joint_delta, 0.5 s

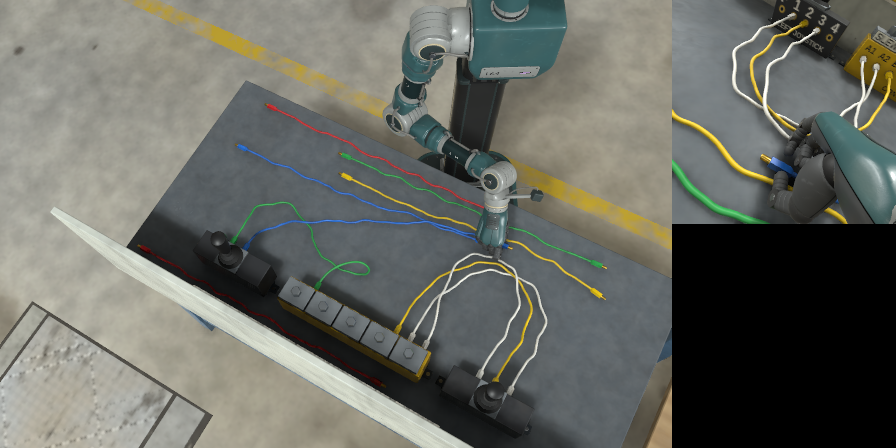R joints -1 12 -45 110 -22 -74 73, 405 34 1, 9 24 -97, 94 -33 1, 10, tips 18 29 106, 18 65 107, 6 43 74, -10 40 66, -21 39 60. Torso joints 781. Base. Camera 1052 -250 1760, -38 -9 -92, -3 100 -9

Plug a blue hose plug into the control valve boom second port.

R504500506500522496491491t500505500i501491500m500500500r500500500l500500500 B500500500
